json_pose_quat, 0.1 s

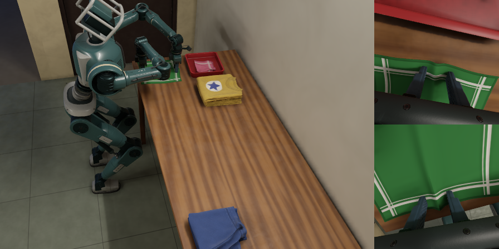R 283 142 13, 1 0 -100, -8 -100 0, 38. L 492 127 13, 0 0 -100, -8 -100 0, 37. Base. Camera 34 -1677 1384, 21 67 -71, 97 -25 5
{"right": {"position": [0.283, 0.142, 0.013], "rotation": [0.002, 0.999, -0.041, 0.004], "gripper": 0.038}, "left": {"position": [0.492, 0.127, 0.013], "rotation": [0.001, -0.999, 0.038, -0.001], "gripper": 0.037}, "base": [0.000, 0.000, 0.000]}

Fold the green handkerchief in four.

{"right": {"position": [0.283, 0.141, 0.010], "rotation": [0.007, 0.999, -0.041, 0.004], "gripper": 0.037}, "left": {"position": [0.492, 0.128, 0.010], "rotation": [0.004, -0.999, 0.038, 0.001]}}
